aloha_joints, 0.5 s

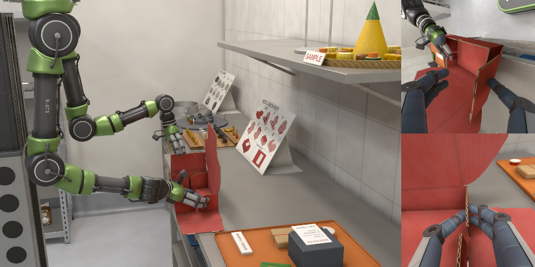R joints -14 -16 88 81 -26 17, 526 -94 908, 90 -2 -44, -2 -100 0, 0, tips 0 -7 145, 12 7 146, -12 7 146. L joints 6 -1 108 7 -98 -93, 488 144 1004, 14 -72 -67, 10 69 -72, 70, tips 0 45 146, 12 -42 146, -12 -43 146. Torso joints 773. Base. Camera 195 -1541 1571, 21 94 -27, 97 -23 -3
[0.098, -0.018, 1.890, 0.130, -1.703, -1.616, 0.56, 0.000, 0.045, 0.146, 0.012, -0.042, 0.146, -0.012, -0.043, 0.146, -0.244, -0.274, 1.539, 1.420, -0.459, 0.300, 0.00, 0.000, -0.007, 0.145, 0.012, 0.007, 0.146, -0.012, 0.007, 0.146, 0.773, 0.000, 0.000, 0.000]

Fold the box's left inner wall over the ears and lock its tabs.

[0.014, -0.015, 1.860, 0.171, -1.667, -1.535, 0.54, 0.000, 0.043, 0.146, 0.012, -0.043, 0.146, -0.012, -0.043, 0.146, -0.246, -0.272, 1.526, 1.461, -0.456, 0.250, 0.00, 0.000, 0.012, 0.135, 0.012, -0.010, 0.137, -0.012, -0.011, 0.137, 0.773, 0.000, 0.000, 0.000]
